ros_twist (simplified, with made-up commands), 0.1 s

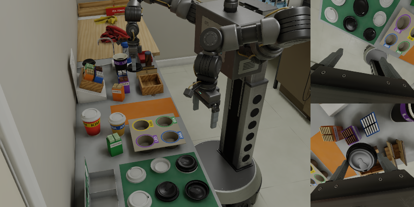R 438 -311 150, 6 13 -99, -42 -90 -14, 86. L 434 415 282, 0 0 -100, 0 -100 0, 110. Base. Camera 940 1158 955, -32 -76 -57, -91 41 -3

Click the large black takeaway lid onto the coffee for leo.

right_twist: {linear: {x: 0.007, y: -0.270, z: 0.076}, angular: {x: 0.00, y: 0.00, z: 0.00}}
right_gripper: {position: 0.083}
left_twist: {linear: {x: 0.000, y: 0.000, z: 0.000}, angular: {x: 0.00, y: 0.00, z: 0.00}}
left_gripper: {position: 0.110}
cmd_vel: {linear: {x: 0.000, y: 0.000}, angular: {z: 0.00}}
